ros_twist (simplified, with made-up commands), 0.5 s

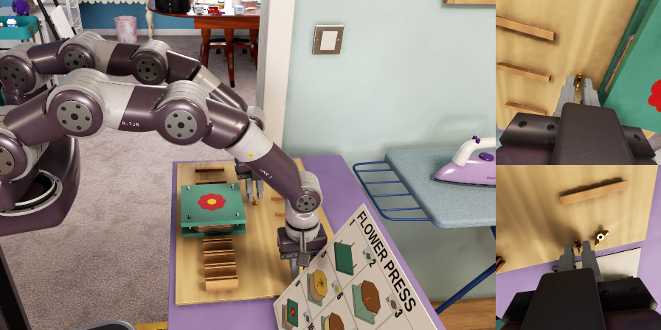R 577 -352 40, 8 -2 -100, 97 -23 8, 16. L 582 -49 38, 7 -2 -100, -99 15 -7, 16. Base. Camera 225 -924 739, 30 79 -54, 94 -33 4

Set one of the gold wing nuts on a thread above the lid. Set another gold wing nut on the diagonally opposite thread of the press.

right_twist: {linear: {x: -0.001, y: 0.000, z: -0.010}, angular: {x: 0.00, y: 0.00, z: 0.00}}
right_gripper: {position: 0.016}
left_twist: {linear: {x: -0.001, y: 0.001, z: -0.010}, angular: {x: 0.00, y: 0.00, z: 0.00}}
left_gripper: {position: 0.016}
cmd_vel: {linear: {x: 0.000, y: 0.000}, angular: {z: 0.000}}
